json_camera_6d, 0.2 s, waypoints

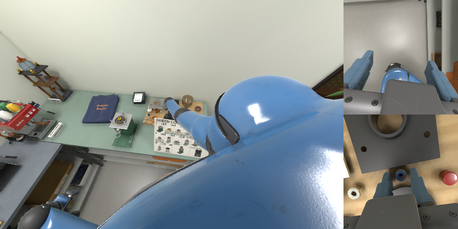R -10 -31 1116, 4 31 95, 99 13 -9, 34. L -517 442 565, -32 44 84, 37 -76 54, 94. Base. Head -38 55. Camera 1729, 0 -57 -82
{"right": {"position": [-0.010, -0.031, 1.116], "rotation": [0.150, -0.942, 0.300, 0.988, 0.129, -0.088], "gripper": 0.034}, "left": {"position": [-0.517, 0.442, 0.565], "rotation": [-0.871, -0.484, -0.078, 0.373, -0.757, 0.537], "gripper": 0.094}, "base": [0.000, 0.000, 0.000], "head": [-0.663, 0.960]}

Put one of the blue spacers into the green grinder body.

{"right": {"position": [-0.010, -0.030, 1.118], "rotation": [0.150, -0.942, 0.299, 0.988, 0.129, -0.088], "gripper": 0.034}, "left": {"position": [-0.518, 0.442, 0.565], "rotation": [-0.872, -0.486, -0.065, 0.380, -0.754, 0.536], "gripper": 0.094}, "base": [0.000, 0.001, 0.000], "head": [-0.654, 0.961]}
